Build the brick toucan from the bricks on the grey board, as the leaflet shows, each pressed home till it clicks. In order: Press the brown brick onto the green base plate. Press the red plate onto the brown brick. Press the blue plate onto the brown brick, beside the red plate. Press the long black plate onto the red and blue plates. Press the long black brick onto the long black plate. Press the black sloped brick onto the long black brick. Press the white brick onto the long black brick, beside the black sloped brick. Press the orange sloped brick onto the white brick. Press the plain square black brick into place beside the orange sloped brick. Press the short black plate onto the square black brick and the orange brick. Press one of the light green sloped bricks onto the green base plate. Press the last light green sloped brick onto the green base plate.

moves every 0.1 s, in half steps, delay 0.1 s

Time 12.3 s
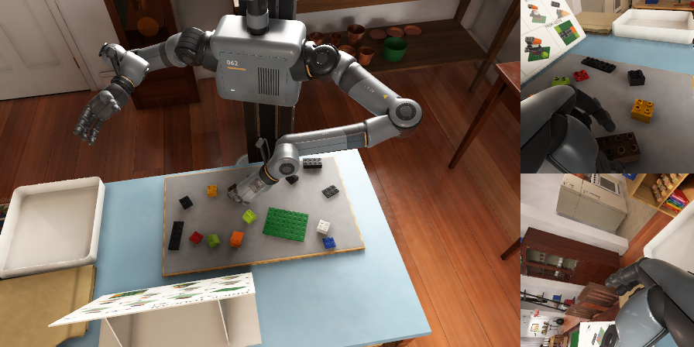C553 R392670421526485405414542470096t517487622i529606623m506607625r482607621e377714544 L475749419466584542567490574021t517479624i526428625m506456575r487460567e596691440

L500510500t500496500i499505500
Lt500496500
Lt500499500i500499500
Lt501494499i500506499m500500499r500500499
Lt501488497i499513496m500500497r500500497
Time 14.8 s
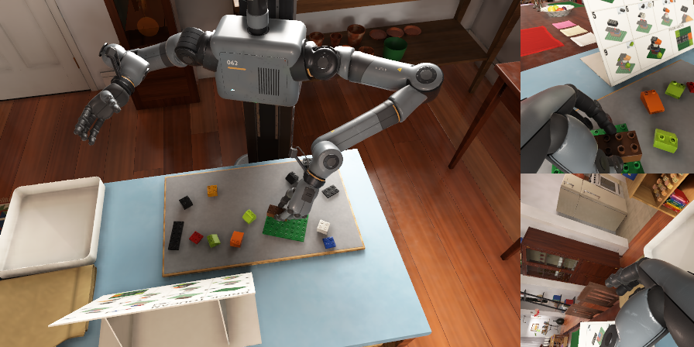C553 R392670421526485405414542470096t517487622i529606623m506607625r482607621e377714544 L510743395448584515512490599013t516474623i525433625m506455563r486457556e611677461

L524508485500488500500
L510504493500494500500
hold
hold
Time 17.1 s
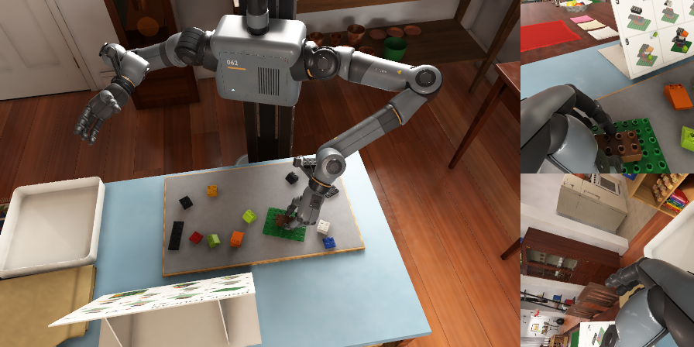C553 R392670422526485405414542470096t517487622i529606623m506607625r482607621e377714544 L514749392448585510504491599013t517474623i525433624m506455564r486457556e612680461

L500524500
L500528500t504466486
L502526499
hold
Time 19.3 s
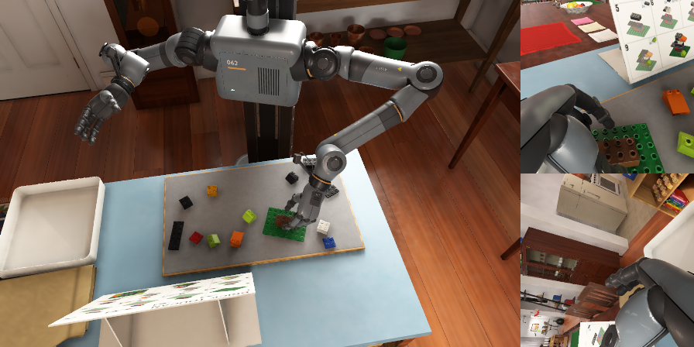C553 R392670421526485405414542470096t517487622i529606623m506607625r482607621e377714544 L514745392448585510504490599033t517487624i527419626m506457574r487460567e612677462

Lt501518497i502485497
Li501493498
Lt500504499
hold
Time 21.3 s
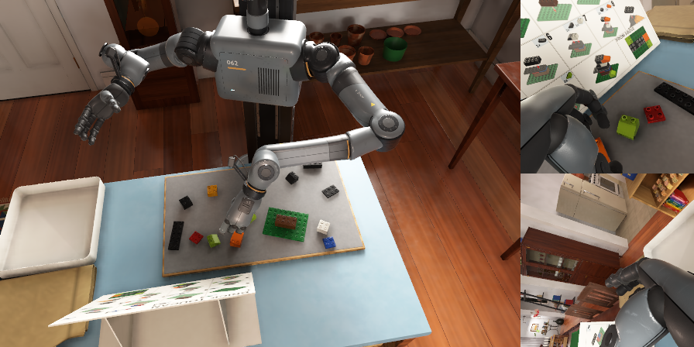C553 R392670421526485405414542470096t517487622i529606623m506607625r482607621e377714544 L468741386469593518533493594023t518482613i526429608m506457574r487460566e579693428

L432516492495512494500t499504500
L441516492496512495500t500501498
L450514492496510495500t500498498
L464510495496506497500i500499500
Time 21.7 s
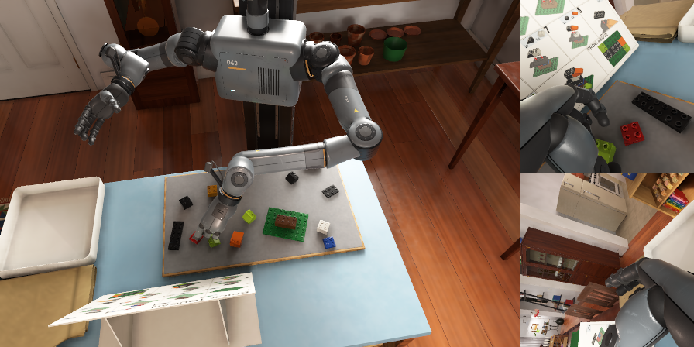C553 R392670421526485405414542470096t517487622i529606623m506607625r482607621e377714544 L453744384476595518542494590028t517485609i527425609m506457574r487460566e564694422

L479508499497504499500
L491502500
hold
hold
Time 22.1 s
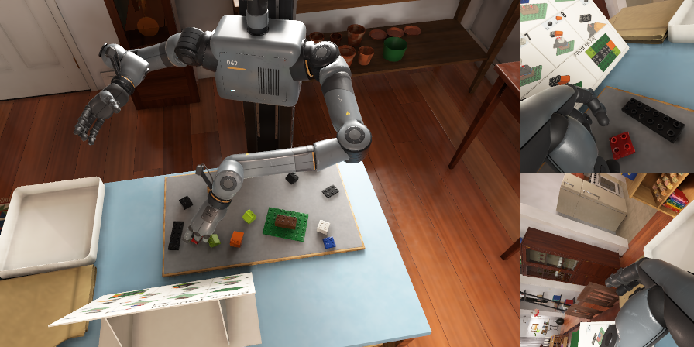C553 R392670421526485405414542470096t517487622i529606623m506607625r482607621e377714544 L447746383478596517546495589026t517483608i527424609m506457574r487460566e558695421

hold
L495510498500496500500
L490522498500494500500
L486534498500494500500
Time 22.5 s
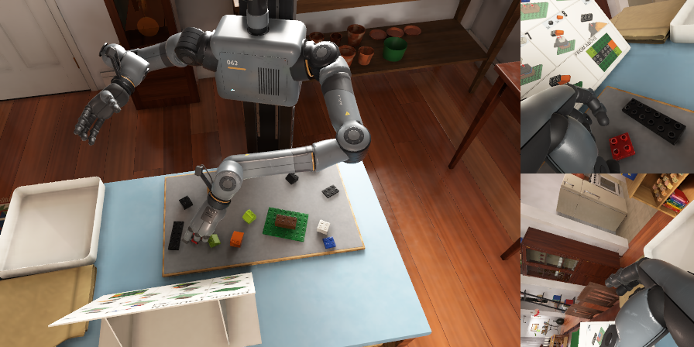C553 R392670421526485405414542470096t517487622i529606623m506607625r482607621e377714544 L447747383478596516544495590026t517483608i527424609m506457574r487460566e558696421

L486540498500494500500
L490538498e486514502
L496528497t500497500i500503500
L498516501t500495500i500505500
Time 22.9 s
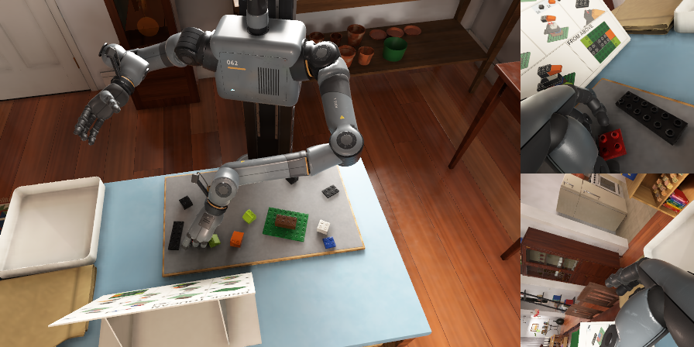C553 R392670421526485405414542470096t517487622i529606623m506607625r482607621e377714544 L444755382478596516541495591026t517483608i527424609m506457574r487460566e554700422

L500510500
L503508501500498500500t500497500i500505500
L502502499t500498500i500505500
Lt500498500i500505500
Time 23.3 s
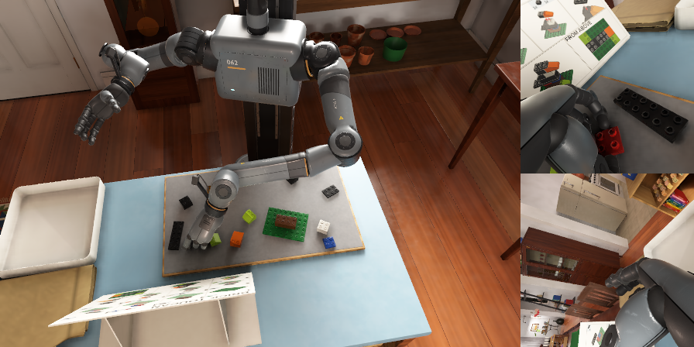C553 R392670421526485405414542470096t517487622i529606623m506607625r482607621e377714544 L444757382477596515541495591018t518478608i526430609m506457574r487460566e553701422

Lt500498500i500505500
Lt500497500i500505500
Lt500501500i500501500
Lt500498499i500502499m500500499r500500499
Lt500497499i500503498m500500497r500500497
Lt500495499i500504499
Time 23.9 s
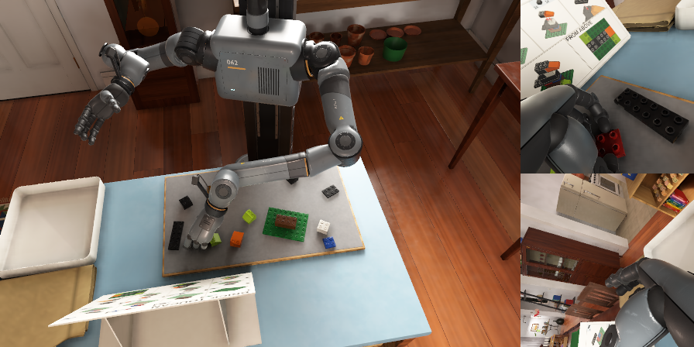C553 R392670421526485405414542470096t517487622i529606623m506607625r482607621e377714544 L444757382477596515541495591014t518477608i526434609m506456574r487460566e553701422

Lt500496499i500505498m500500497r500500497
Lt500497499m500500497r500500497
L500498500m500500497
L502492499r500499498
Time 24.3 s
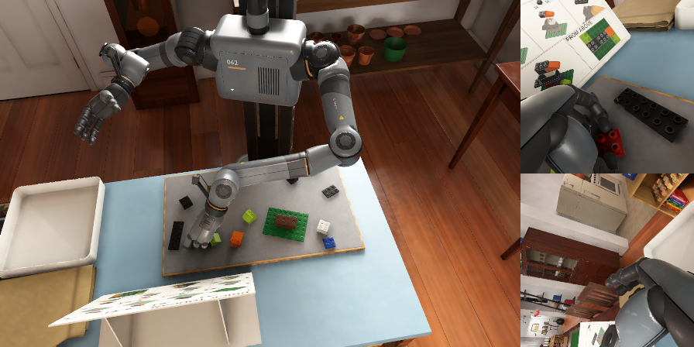C553 R392670421526485405414542470096t517487622i529606623m506607625r482607621e377714544 L444757382477596515541495591014t518476608i526434609m506456570r487460562e554701422

L507480501m500500498
L517468503500498500500m500499498r500499498
L535458508500494500500t501498499i500504499
L555452510500492500500
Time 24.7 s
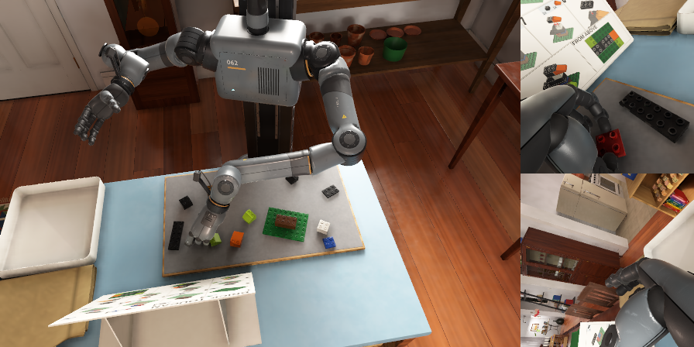C553 R392670421526485405414542470096t517487622i529606623m506607625r482607621e377714544 L447752383477596515539495592014t517476608i526434609m506456567r487459560e556699422

L575452514500488500500e574470512
L589456516501486502500i499505498
L599470518500486500500t500497498m500500499
L606480519500484500500t500496498i499506497m500500498r500499498
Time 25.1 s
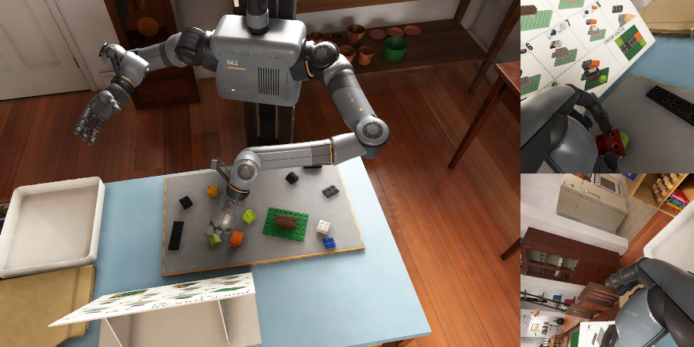C553 R392670421526485405414542470096t517487622i529606623m506607625r482607621e377714544 L464742385475596512531496595014t518476608i526434610m506455567r487459559e570694424

L606492519502484499500t500495498
L608502518502484499500t501495498i500507497m500500498e588476556
L608510518502482499500e584470562
L604514520500482500500r500500499e575470567
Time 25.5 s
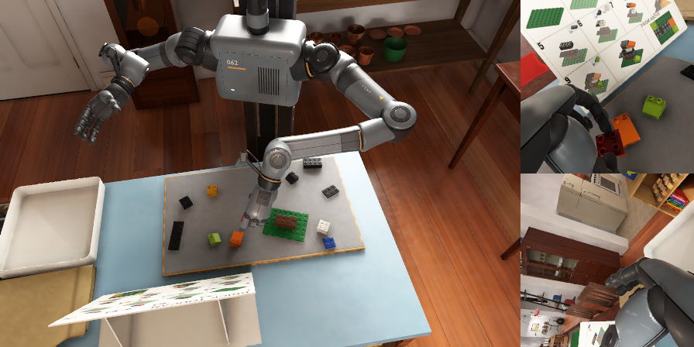C553 R392670421526485405414542470096t517487622i529606623m506607625r482607621e377714544 L487741389474596509519496598014t517475608i526434610m506455565r486458557e590690435

L594518518500486500500e563468564
L579520514502488499500
L557516509502492499500t501497498i500506497
L536510505500494500500t501499499i500504498r500500501
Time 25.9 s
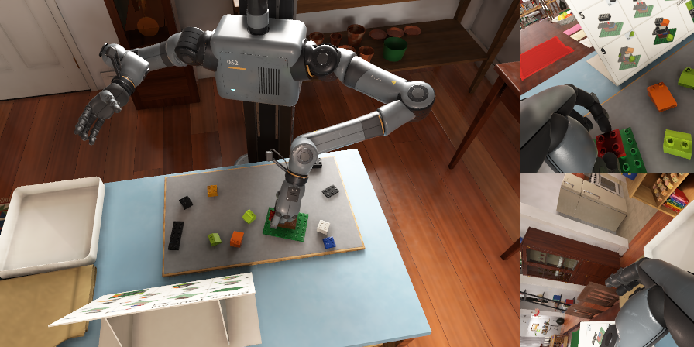C553 R392670421526485405414542470096t517487622i529606623m506607625r482607621e377714544 L506745392473596507508495600014t517475608i526434610m506455564r486458557e604683448

L515506504m500500502r500500502
hold
Lm500500503r500501502
hold
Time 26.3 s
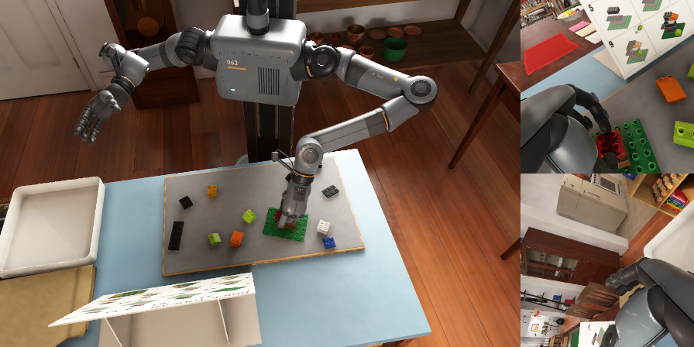C553 R392670421526485405414542470096t517487622i529606623m506607625r482607621e377714544 L509746393472596506506496600014t518476608i526434609m506455566r487458558e606682452

hold
L500508500501504502500
L501516502502508504500
L502514499
L501508497499502503500
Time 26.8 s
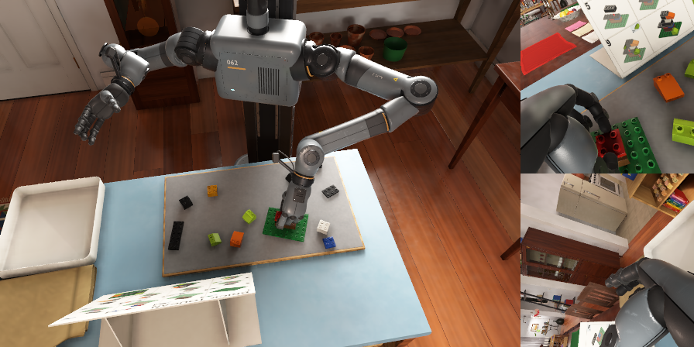C553 R392670421526485405414542470096t517487622i529606623m506607625r482607621e377714544 L509747393471596507509495599014t518476608i526434609m506455567r487459559e606682452

hold
L500504500
hold
L502502499
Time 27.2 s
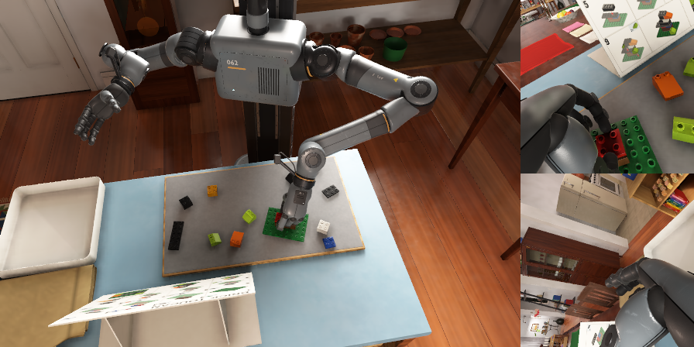C553 R392670421526485405414542470096t517487622i529606623m506607625r482607621e377714544 L509748393470595507510496599014t518476608i526434609m506455567r487459559e607683452

L501502497
hold
L499502498
Lt500498499r500500501
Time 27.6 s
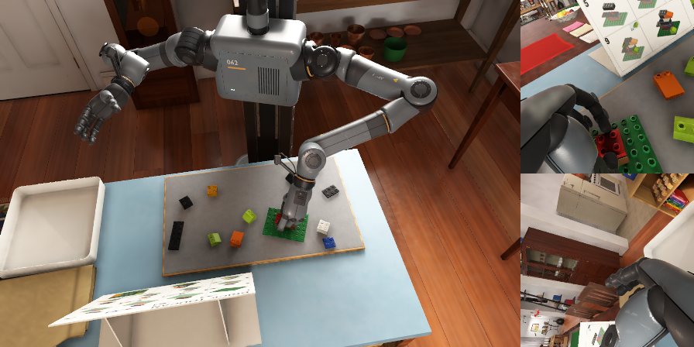C553 R392670421526485405414542470096t517487622i529606623m506607625r482607621e377714544 L509749393470595507510496599014t518476608i526434609m506455567r487459559e607683452

hold
hold
L500506500t500496498i500506497
L500510500t500493497i499508496m500500499r500499499
L500514500t500492497i499509496m500500498r500499498
